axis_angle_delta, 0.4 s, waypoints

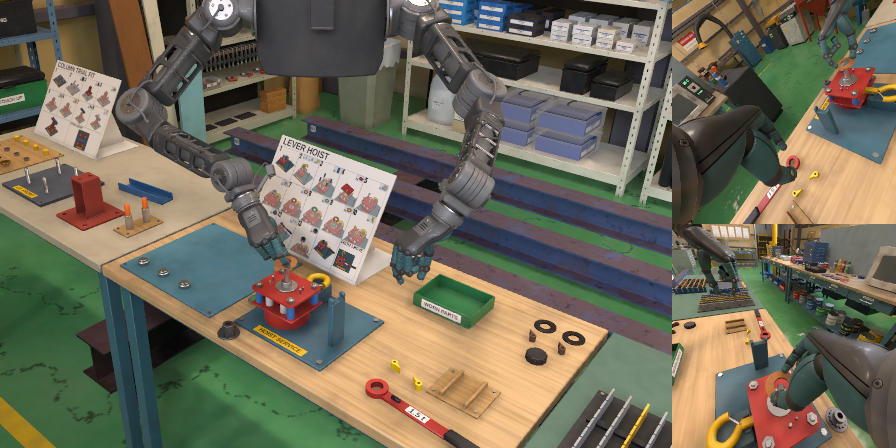R 502 -94 165, -7 48 -87, 99 12 -2, 20, tips 16 24 124, 15 72 125, 6 45 63, -10 43 56. L 667 165 215, -1 0 -100, -32 95 1, 17, tips 15 -25 125, 15 -70 125, 6 -43 74, -10 -40 66. Base. Camera 1833 -68 947, -88 6 -46, 6 100 2

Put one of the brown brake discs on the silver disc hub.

right position: 0.3 0.1 -2.6; rotation: -0.05 1.00 0.00 4.6; gripper: 0.5; thumb: 0.1 0.9 -0.2; index: 0.1 -0.8 -0.2; middle: 0.0 0.0 0.0; ring: 0.0 0.0 0.0
left position: 0.0 0.0 0.0; thumb: 0.0 0.0 0.0; index: 0.0 0.1 0.0; middle: 0.0 0.0 0.0; ring: 0.0 0.0 0.0
base: 0.0 0.0 0.0
